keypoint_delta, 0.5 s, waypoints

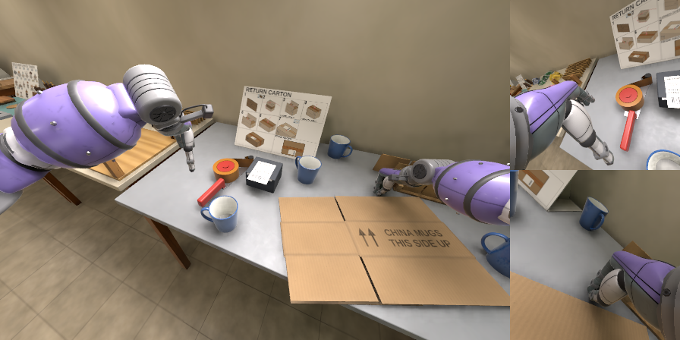R 476 495 441, 0 100 0, 16 0 99, 0, tips 14 40 123, 22 50 125, 4 49 125, -12 51 122. L -184 288 396, 0 100 0, 30 0 -95, 96, tips 15 12 123, 21 -104 125, 4 -106 125, -12 -106 122. Base. Head 7 41. Camera 1291, 0 66 75, 100 0 0

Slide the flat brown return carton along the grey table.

R507499453t501504499i500499500m500500500r500500500 Lt500500500i500498500m500500500r500500500
